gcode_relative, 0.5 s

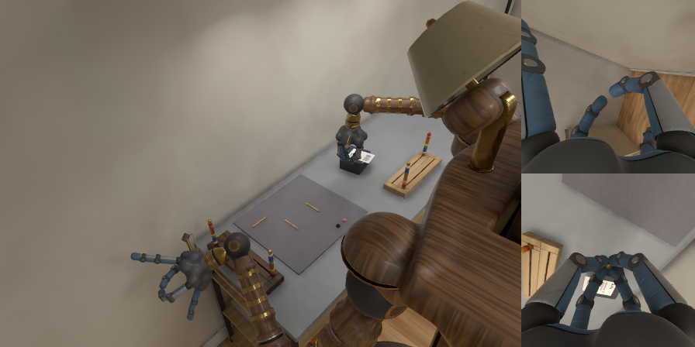R 633 -467 1004, 1 0 -100, 94 -33 1, 7, tips 0 -13 178, 14 0 178, -1 14 178, -13 0 178. L 646 508 1066, 43 83 -36, 79 -54 -28, 12, tips 0 16 163, 144 0 159, 0 -16 163, -143 0 160. Base. Camera -98 653 2023, 60 -49 -63, -69 -72 -10

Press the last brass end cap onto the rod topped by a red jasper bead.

T1 G91 G1 X-47.6 Y-108.7 Z18.4 A-0.1 B0.4 C-7.1 S0.0
